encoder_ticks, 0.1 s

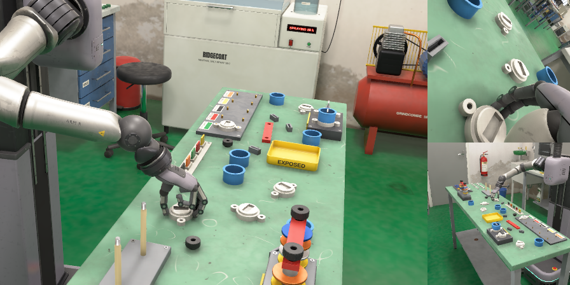R joints 138 108 24 110 -110 -40 1, 412 -362 14, 0 0 -100, 98 21 0, 47, tips 13 9 105, 20 69 106, 5 68 105, -8 34 55. Torso joints 817. Base. Camera 552 -1277 576, -8 91 -40, 99 12 6
3618,3280,2319,3304,791,1594,2058,47,13,9,105,20,69,106,5,68,105,-8,34,55,817,0,0,2048

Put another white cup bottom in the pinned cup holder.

3618,3280,2318,3305,789,1595,2060,31,13,16,104,20,67,105,5,66,105,-8,34,54,817,0,0,2048
